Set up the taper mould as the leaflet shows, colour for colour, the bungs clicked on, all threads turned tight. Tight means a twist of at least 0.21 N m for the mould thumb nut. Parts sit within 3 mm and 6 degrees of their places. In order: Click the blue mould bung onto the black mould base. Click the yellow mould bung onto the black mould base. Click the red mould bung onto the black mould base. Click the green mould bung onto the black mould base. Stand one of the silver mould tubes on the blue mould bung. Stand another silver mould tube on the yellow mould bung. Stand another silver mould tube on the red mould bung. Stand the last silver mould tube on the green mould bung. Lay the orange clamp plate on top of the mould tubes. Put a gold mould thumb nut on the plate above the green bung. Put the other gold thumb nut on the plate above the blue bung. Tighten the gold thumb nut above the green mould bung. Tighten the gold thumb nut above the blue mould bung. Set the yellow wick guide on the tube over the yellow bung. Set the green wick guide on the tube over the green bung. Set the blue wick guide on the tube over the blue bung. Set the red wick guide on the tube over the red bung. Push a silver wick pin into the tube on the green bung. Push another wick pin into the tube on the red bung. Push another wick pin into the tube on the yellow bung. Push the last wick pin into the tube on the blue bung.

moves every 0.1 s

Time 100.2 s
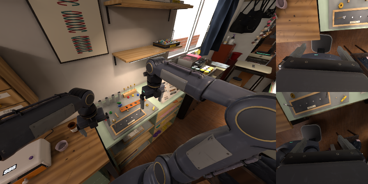C539 R520600343500600500588500548110e561538276 L447618314500600500588500548110e426538242

R500499499 L500499499
B500498504
B498491515
B497482529
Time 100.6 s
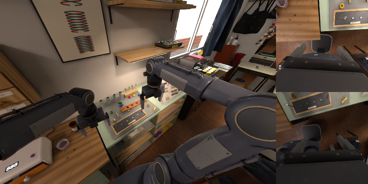C539 R520599343500600500588500548110e561538276 L447618315500600500588500548110e427538243

B496474541
R502500499 B495466553
B494461562
L501500499 B494458569
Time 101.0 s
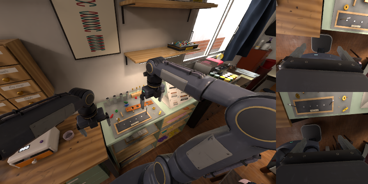C539 R520600343500600500588500548110e560538274 L447618315500600500588500548110e424538243

B494456571
B494456571
B494457570
B494461564
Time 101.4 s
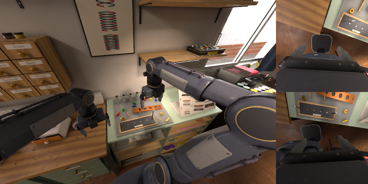C539 R520600343500600500588500548110e561538277 L447618314500600500588500548110e426538242

B495466554
B496473543
B497482530
B498491516
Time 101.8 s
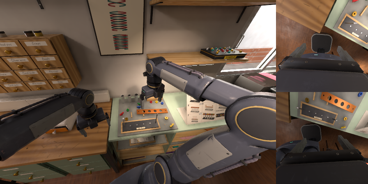C539 R519600343500600499588500548110e560538276 L446618314500600500588500548110e425538242

hold
hold
hold
hold
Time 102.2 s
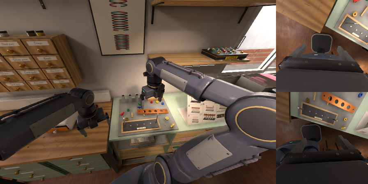C539 R520600343500600500588500548110e561538276 L447618314500600500588500548110e427538242

R506507508500501500460
R512516518500503500460
R518526530500507500460
R523532539500509500460
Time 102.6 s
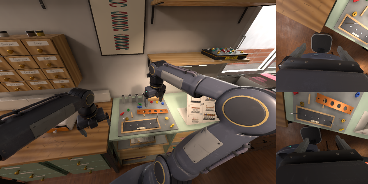C539 R526608353500600499591500541086e560538282 L447618314500600500588500548110e427538242

R526536543501511500460
R527538544501513500466
R528538544501515500500
R527538544501515500500
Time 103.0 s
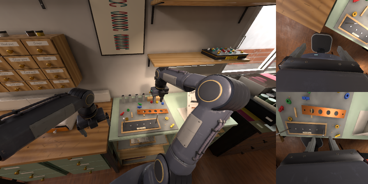C539 R537625373499600499597501522044e557542298 L447618314500600500588500548110e426538242

R527539545501516500500
R526539545501516499500
R526538544501516499500
R526538544501516500500
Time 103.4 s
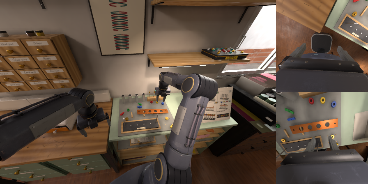C539 R548641390500600499600500501044e556552318 L447618314500600500588500548110e426538241

R526539544501515500500
R524539542501514500500
R523539540501513500500
R521536537501510500500
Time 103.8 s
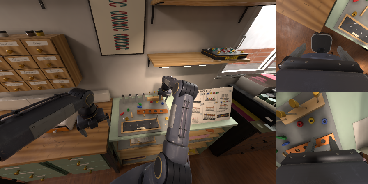C539 R560660411500600499598500478044e556570336 L447618314500600500588500548110e426538241

R517531530501508500500
R514527523501506500500
R508520514
R503514505501501499500
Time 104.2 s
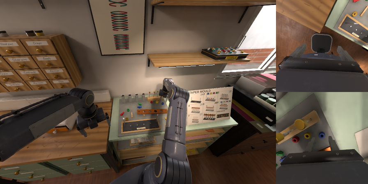C539 R566672420500600499596500472044e557587346 L447618314500600500588500548110e426538241

R500507501
hold
hold
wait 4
R499497497
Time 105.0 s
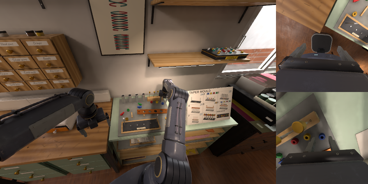C539 R566673420500600500596500471044e556588346 L447618314500600500588500548110e426538241

hold
hold
hold
R499507498
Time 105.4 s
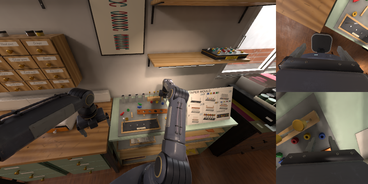C539 R565673420500600500596500471044e556587346 L447618314500600500588500548110e426538241

R499515497500501501500
R500515498
R500511499500500500470
R499506499
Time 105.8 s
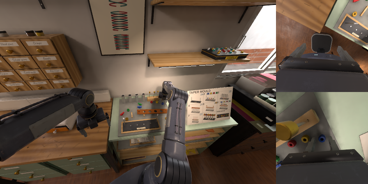C539 R565679419500600500596500471044e557591347 L447618314500600500588500548110e426538241

hold
R500499498
R500499498
hold
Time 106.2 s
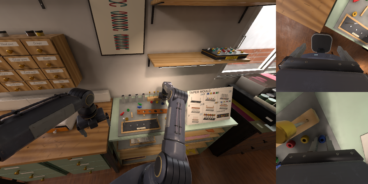C539 R565680419500600500596500471026e557591347 L447618314500600500588500548110e426538241

hold
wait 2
R499492499
R497486497
R489486490500503500500
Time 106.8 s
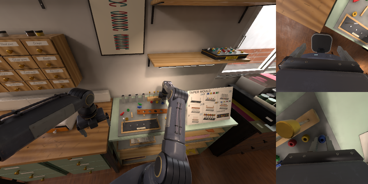C539 R565677419500600500596500471026e556589346 L447618314500600500588500548110e426538241

R478489481500506500500e497474489
R467488473500509500500
R458487466500512500500
R455488462500515500500
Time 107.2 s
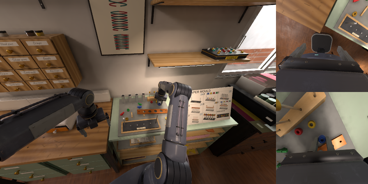C539 R552672409500600500591500458026e553574340 L447618314500600500588500548110e426538241

R453489461500518500500
R454491461499519500500
R452491460499520501500
R454492461500521501500
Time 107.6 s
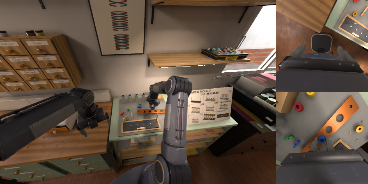C539 R531668392500600500575500434026e544560332 L447618314500600500588500548110e427538241

R453492460500522500500
R453493460499521500500
R453495461499521500500
R452496461500520500500
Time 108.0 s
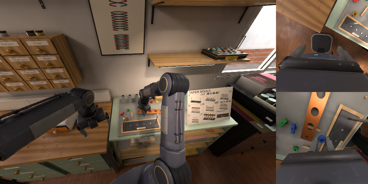C539 R513666377500600500554500416026e534552324 L447618314500600500588500548110e427538241

R454498462500518500500e478490487
R457501464500515501500
R462504469500512501500
R468508474500510500500
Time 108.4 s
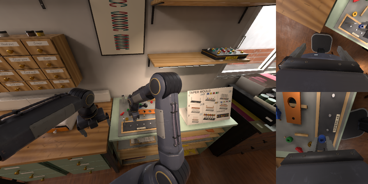C539 R491667360499600500529500404026e523549319 L447618314500600500588500548110e427538242

R478511481500507500500
R488514488
R496513495
R500507499500501500500
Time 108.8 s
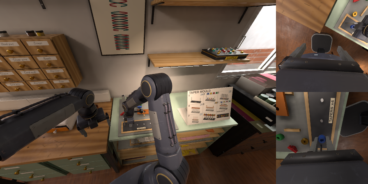C539 R485672355500600500523500403026e517551319 L447618314500600500588500548110e427538242

hold
hold
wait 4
R500500500
hold
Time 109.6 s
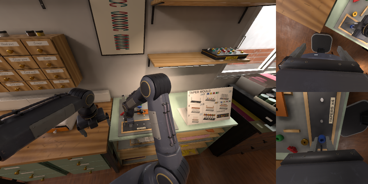C539 R485673355500600500522500402026e516551320 L447618314500600500588500548110e427538241

hold
hold
R501499500
R501499501
R501499501
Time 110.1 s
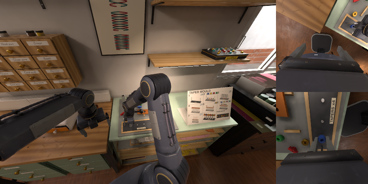C539 R485673355500600500522500403026e516551320 L447618314500600500588500548110e427538241

hold
hold
R500500499
R500503499
R500505499
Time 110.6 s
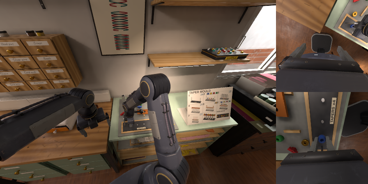C539 R485674356500600500522500403026e516552320 L447618314500600500588500548110e427538241

R501506499
R501506499
R500506499
R500507499
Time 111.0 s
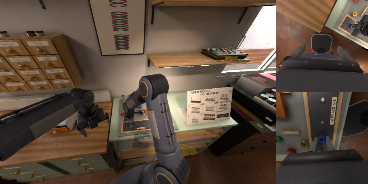C539 R485676356500600500522500402026e515553321 L447618314500600500588500548110e427538242

R500509499
R500509499
R500510499
R501510499
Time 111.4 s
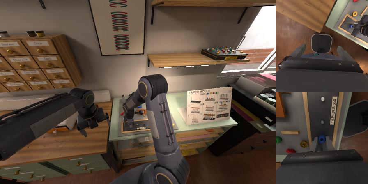C539 R485676356500600500522500403026e514553322 L447619315500600500588500548110e427538242

R501510499
hold
R502511498 L500499500
R502511498499500500500
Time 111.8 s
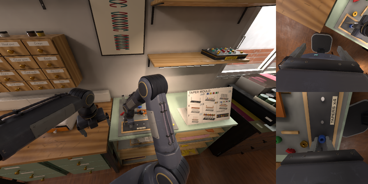C539 R485676356500600501522501403026e514553322 L447618315500600500588500548110e427538242

hold
R502511498
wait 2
R502512498
R502514498
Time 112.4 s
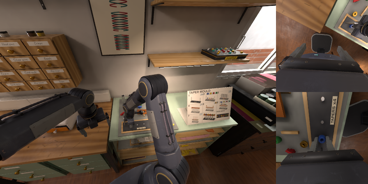C539 R485677356500600500522500403026e514553323 L447618315500600500588500548110e427538242

R502515498
R503515498
hold
R503515498
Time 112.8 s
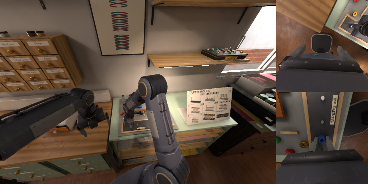C539 R485677356499600500522500403026e514554323 L447618315500600500588500548110e427538242

R503516498
hold
hold
R503514497
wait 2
R502499499
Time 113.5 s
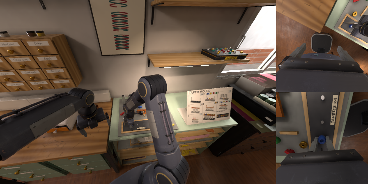C539 R485678356499600500522500403026e514554323 L447618315500600500588500548110e427538242

R503498498
hold
hold
hold
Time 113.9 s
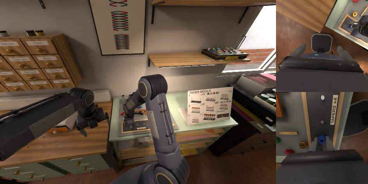C539 R485678355499600500522500403026e515554322 L447618314500600500588500548110e427538241

hold
R503499498500500499512
R503500497
hold
hold
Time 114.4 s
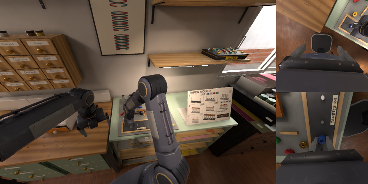C539 R486678355499600500522500403028e514554322 L447618314500600500588500548110e427538241

R502500498
hold
hold
hold
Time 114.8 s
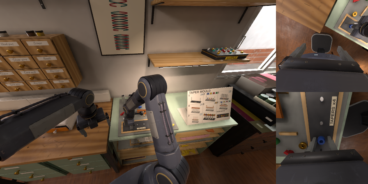C539 R486678355500600500522500403038e514554322 L447618314500600500588500548110e427538241

hold
R500488499
R502477501500501500500
R511474510500505500500
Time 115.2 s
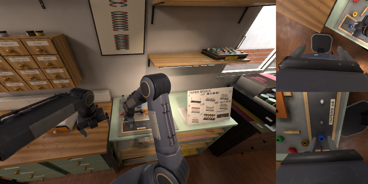C539 R486673355500600500522500402038e516551319 L447618314500600500588500548110e427538241

R521478522500509500500
R532483533500515500500
R540487542500520500500
R544491546500523499500
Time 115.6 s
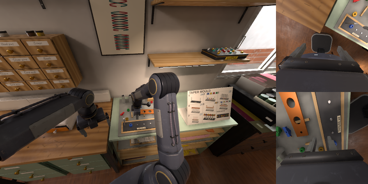C539 R501665372500600500496500400038e524550320 L447618314500600500588500548110e427538241

R545495546500525499507
R544497545501527500500
R544498545501528500500e510518522
R544500546500528499500e509523525
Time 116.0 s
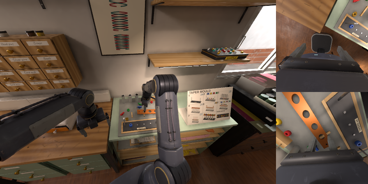C539 R521664392500600499456499410043e528556329 L447618314500600500588500548110e427538241

R545502546500528499500
R543503545501526499500
R541503543501524500500
R539505540501521500500
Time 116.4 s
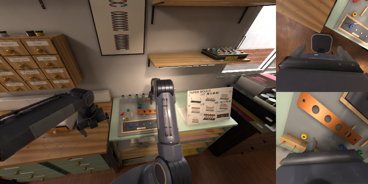C539 R540666412500600499425499434045e532570340 L447618314500600500588500548110e427538241

R535506536501516500500
R528507530501512499500
R521508522501508499500
R513510513501505500500
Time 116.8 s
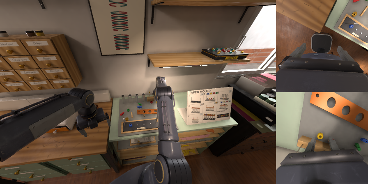C539 R551669423501600499415500447045e537587349 L447618314500600500588500548110e426538241

R506510505
R501506501
hold
hold
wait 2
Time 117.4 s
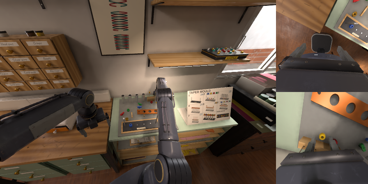C539 R552672425501600499414500448045e538591351 L447618314500600500588500548110e426538241

hold
hold
R499498499
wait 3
R499507499
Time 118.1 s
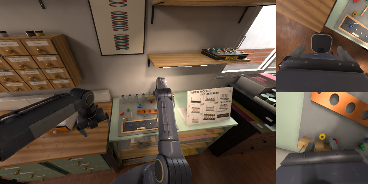C539 R552672425501600499415500448045e538591351 L447618314500600500588500548110e426538241

R498516500501501500500
R499518500
R500513499501500500470
R499507498
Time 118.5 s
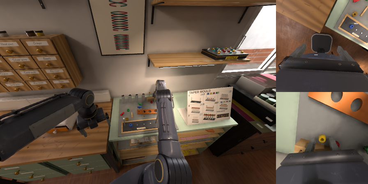C539 R552679425501600500414501449045e538594352 L447618314500600500588500548110e426538241

hold
R499499499
hold
hold
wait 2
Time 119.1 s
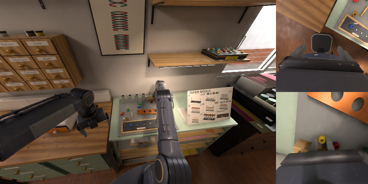C539 R552680425501600500414501449026e538595352 L447618314500600500588500548110e426538241

R500493498
R498487496500499500500
R491486488500497500500
R484489478500494500500
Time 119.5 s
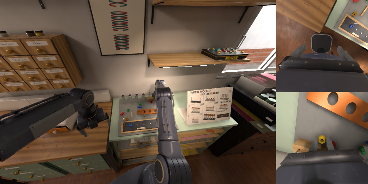C539 R549676422500600500416500446026e537590350 L447618314500600500588500548110e426538241

R475489466500489500500
R468489458500484500500
R464490454499481500500
R464492451499478500500
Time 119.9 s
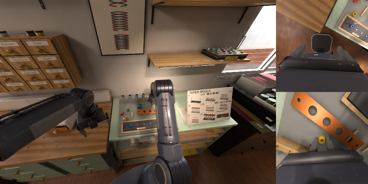C539 R535672404500600500433501426026e531570341 L447618314500600500588500548110e427538241

R463493450499476500500
R464493451499475500500
R463494451499475500500e498475475
R463495450499475500500
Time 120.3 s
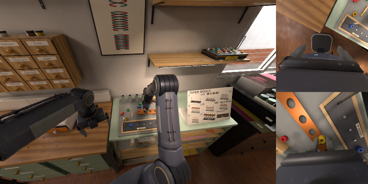C539 R519669383500600500465500406026e529557329 L447618314500600500588500548110e427538241

R464496452500477500500
R467497456500480500500
R470499460499483500500
R474501465499487500500
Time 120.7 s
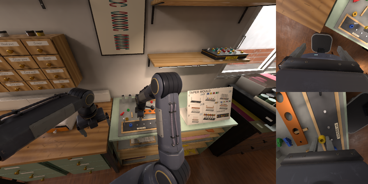C539 R505669365500600500494500400026e526550320 L447618314500600500588500548110e427538241

R479504471500491500500
R485506479500494500500
R491509487
R496510495
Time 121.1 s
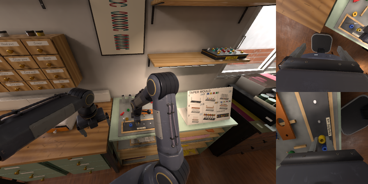C539 R499672357501600500501500400026e522549318 L447618314500600500588500548110e427538242

R499506498
hold
hold
R501499499500499500500
hold
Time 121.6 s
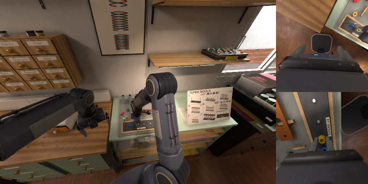C539 R499673357500600500502500400026e521549319 L447618314500600500588500548110e427538241

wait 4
R500500500
hold
hold
hold
R501499499
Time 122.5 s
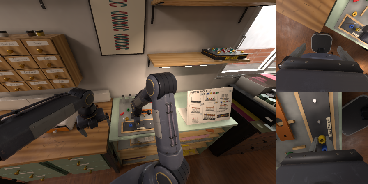C539 R499673357500600500502500400026e521550319 L447618314500600500588500548110e427538241

R502499499
hold
hold
hold
R500501499
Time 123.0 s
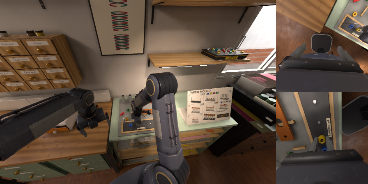C539 R499673357500600500502500400026e522550319 L447618314500600500588500548110e427538241

R500504499
R500506499
R500506499
R501506500
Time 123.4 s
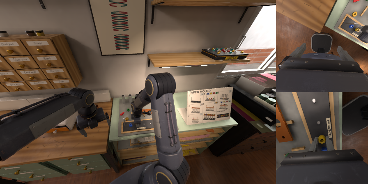C539 R499675357500600500502500400026e521551320 L447618314500600500588500548110e427538242

R501507500
R501509499
R501511499
R501512499
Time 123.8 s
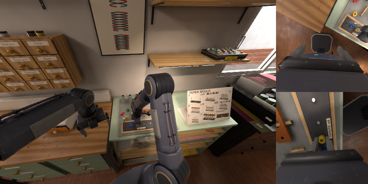C539 R499677358500600500502500400026e520552322 L447618315500600500588500548110e427538242

R501512499
R501513499
R502514498499500500500
R502515498
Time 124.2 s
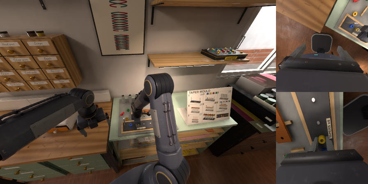C539 R499677358500600500501500400026e520552323 L447618315500600500588500548110e427538243

R502515498
hold
R502514498499500499500
R502515497
